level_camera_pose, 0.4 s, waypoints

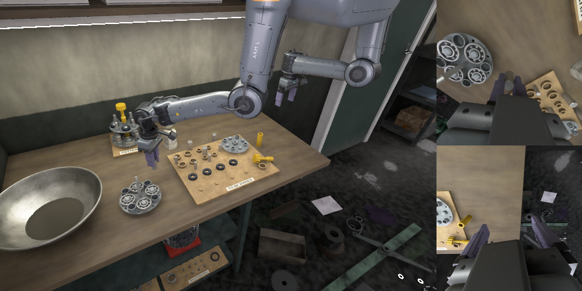R 361 517 1098, 0 100 0, 77 0 64, 94. L -231 609 704, -1 100 0, 29 0 96, 22. Base. Camera 1519, 2 60 80, 100 -4 0
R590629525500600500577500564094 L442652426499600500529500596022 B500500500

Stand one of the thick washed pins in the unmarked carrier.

L438653411500600499527501596000
